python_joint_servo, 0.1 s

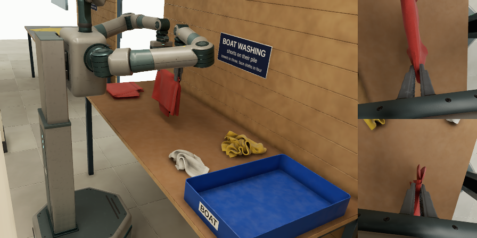R joints 100 31 -84 113 -78 97 -8, 527 -110 1112, -1 0 -100, -100 0 1, 12. L joints 103 32 -88 113 103 -94 -8, 526 109 1113, 0 0 -100, -100 -1 0, 11. Torso joints 741. Base. Camera -336 -1588 1611, 47 79 -40, 87 -49 8
right.servo_j([1.748, 0.549, -1.472, 1.964, -1.355, 1.686, -0.135])
right.gripper.move(0.012)
left.servo_j([1.802, 0.556, -1.541, 1.976, 1.806, -1.635, -0.136])
left.gripper.move(0.011)
torso.move(0.741)
base.move(0.000, 0.000, 0.000)

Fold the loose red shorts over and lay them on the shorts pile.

right.servo_j([1.750, 0.546, -1.472, 1.964, -1.354, 1.688, -0.132])
right.gripper.move(0.007)
left.servo_j([1.803, 0.559, -1.540, 1.977, 1.806, -1.635, -0.137])
left.gripper.move(0.006)
base.move(-0.007, 0.048, 0.000)
